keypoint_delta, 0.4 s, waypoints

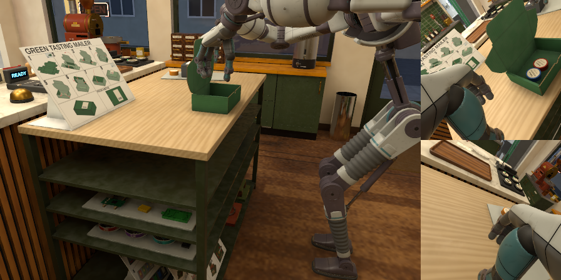R -7 234 1662, 0 100 0, -78 0 63, 67, tips 21 15 153, 30 101 155, 5 102 154. L 23 192 1025, 0 100 0, 74 0 -68, 64, tips 21 -15 153, 30 -100 154, 5 -100 154. Base. Camera 1240, 0 39 92, 100 -1 0

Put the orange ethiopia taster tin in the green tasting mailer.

R393505629485501473514499533t500494500i500506500m500506500 L500500500497500503503500497t500500500 B500500500
